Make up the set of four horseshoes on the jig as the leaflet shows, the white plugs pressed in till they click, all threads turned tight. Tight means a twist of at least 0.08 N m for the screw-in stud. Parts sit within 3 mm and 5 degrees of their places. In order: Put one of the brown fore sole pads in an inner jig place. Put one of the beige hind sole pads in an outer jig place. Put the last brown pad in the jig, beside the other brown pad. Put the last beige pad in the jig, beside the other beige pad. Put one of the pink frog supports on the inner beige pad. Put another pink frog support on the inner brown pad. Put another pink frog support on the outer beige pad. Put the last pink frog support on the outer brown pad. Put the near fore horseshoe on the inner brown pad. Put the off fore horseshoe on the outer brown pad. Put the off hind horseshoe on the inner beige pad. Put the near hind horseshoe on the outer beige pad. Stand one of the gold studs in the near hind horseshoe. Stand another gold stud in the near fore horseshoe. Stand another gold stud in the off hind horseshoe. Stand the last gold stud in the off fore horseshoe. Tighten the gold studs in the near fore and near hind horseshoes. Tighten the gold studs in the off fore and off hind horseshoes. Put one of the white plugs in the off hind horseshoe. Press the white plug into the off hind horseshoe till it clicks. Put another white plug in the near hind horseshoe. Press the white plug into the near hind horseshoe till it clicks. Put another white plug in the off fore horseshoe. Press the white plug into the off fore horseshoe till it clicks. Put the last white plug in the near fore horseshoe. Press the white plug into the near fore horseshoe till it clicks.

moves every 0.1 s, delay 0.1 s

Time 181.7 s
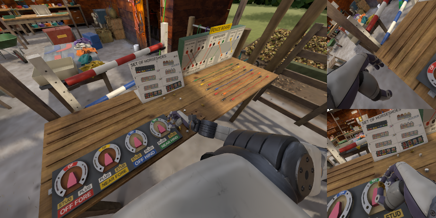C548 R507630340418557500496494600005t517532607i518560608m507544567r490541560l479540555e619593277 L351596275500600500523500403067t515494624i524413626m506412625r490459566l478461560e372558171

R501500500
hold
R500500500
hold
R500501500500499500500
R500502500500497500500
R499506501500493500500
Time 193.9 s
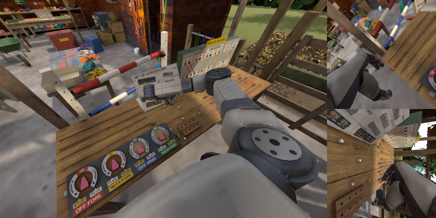C548 R520634380562576482530498595014t518526606i517568608m507543574r490540566l478539559e559568349 L351596275500600500523500403067t515494624i524413626m506412625r490459566l478461560e373558171

R557527514499512498500
R557529514500511499500
R556531514500511499500
R555532513499510499500
R554534513499510498500
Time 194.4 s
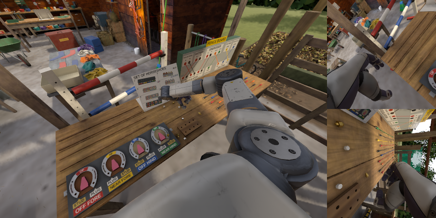C548 R549648387559574467551498586014t518526606i517568608m507543574r490540566l478539559e571571345 L351596275500600500523500403067t515494624i524413626m506412625r490459566l478461560e372557171

R552534513499511498500
R549535513500511498500
R544534511500511499500
R535532509499511499500
R525528506499510499500
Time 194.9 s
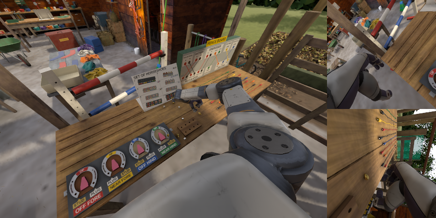C548 R571663392554572456564498577014t518526606i517568608m507543574r490540566l478539559e572578343 L351596275500600500523500403067t515494624i524413626m506412625r490459566l478461560e372557171

R514522504500506499500
R507515502
R502508500
hold
R500500500
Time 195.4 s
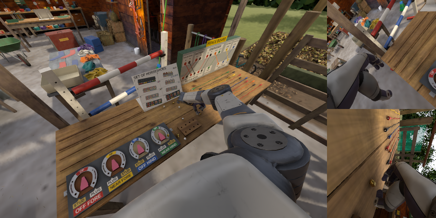C548 R578673393551571451571498570014t518526606i517568608m507543574r490540566l478539559e566586342 L351596275500600500523500403067t515494624i524413626m506412625r490459566l478461560e372557171

hold
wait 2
R500500500
R500502500
R500505500
R500507500499499500500
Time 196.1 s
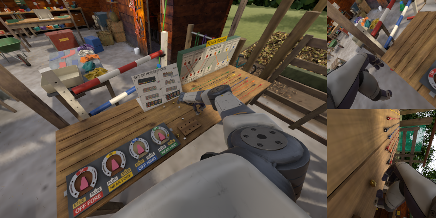C548 R578673393551571451571498570014t518526606i517568608m507543574r490540566l478539559e566586342 L351596275500600500523500403067t515494624i524413626m506412625r490459566l478461560e372557171

R500507500
R500506500
R500506500
R500506500
R500507500
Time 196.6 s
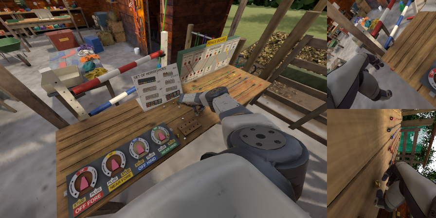C548 R578676393551570451571498571014t518526606i517568608m507543574r490540566l478539559e564588342 L351596275500600500523500403067t515494624i524413626m506412625r490459566l478461560e372557171

R500507500
R500506500
R500506500
R500505500
hold
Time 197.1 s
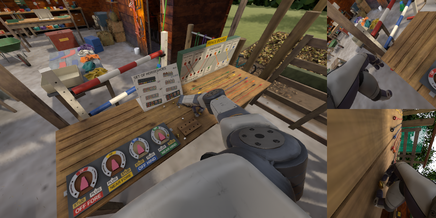C548 R579679393551570451571498571014t518526606i517568608m507543574r490540566l478539559e561591341 L351596275500600500523500403067t515494624i524413626m506412625r490459566l478461560e372557171

R500499500
hold
hold
hold
hold
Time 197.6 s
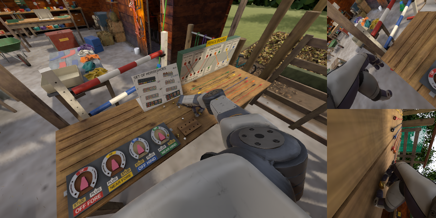C548 R578680393551570451571498571014t517526606i517568608m507543574r490540566l478539559e561591341 L351596275500600500523500403067t515494624i524413626m506412625r490459566l478461560e372557171

hold
Rt500505500i500495500
hold
Ri500495500
Rt500502500i501495500
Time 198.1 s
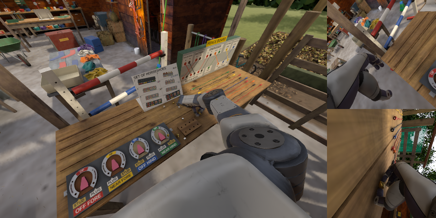C548 R579680393551570451571498571008t517530606i518564608m507543574r490540566l478539559e561591341 L351596275500600500523500403067t515494624i524413626m506412625r490459566l478461560e372557171

Ri501495500
Rt500502500i501495500
R500501500t500499499i500499499
Rt500502498i500498498m500500498r500500498l501500499
Ri500497498m500500497r500500497l501500497
R500501500t501504499i501496499m500500497
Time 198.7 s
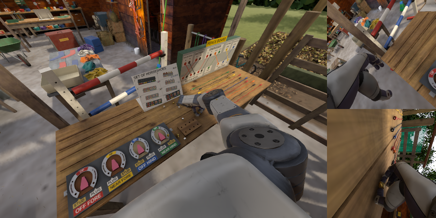C548 R579680393551570451571498571006t517530606i518560608m507543574r490540566l479539559e561591341 L351596275500600500523500403067t515494624i524413626m506412625r490459566l478461560e372557171

R500501500m500500497r500500497
R500502500m500500497r500500497l500500498
R500502500i500496498m500500497l500500498
Rm500500497r500500497l500501498
R500501500
